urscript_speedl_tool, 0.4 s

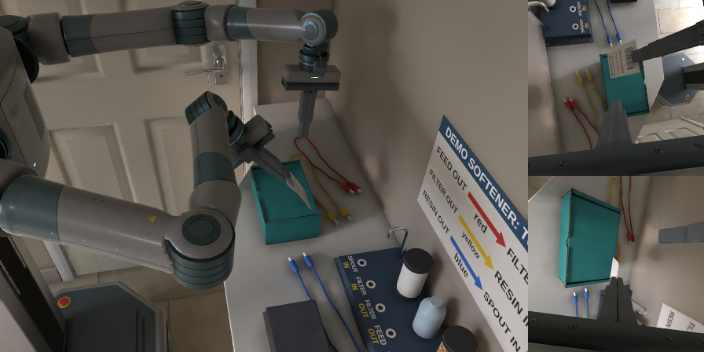R 43 781 839, 63 77 12, 75 -64 15, 0. L 94 743 951, -9 98 -19, -97 -13 -18, 0. Base. Camera 978, 0 68 73, 100 0 0

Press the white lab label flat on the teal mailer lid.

speedl(in_tool([0.101, 0.022, 0.013, 0.00, 0.00, 0.00]), a=5) # right
rq_move(255) # right
speedl(in_tool([-0.002, 0.000, 0.000, 0.00, 0.00, 0.00]), a=5) # left
rq_move(255) # left
set_base([0.000, 0.000, 0.000])
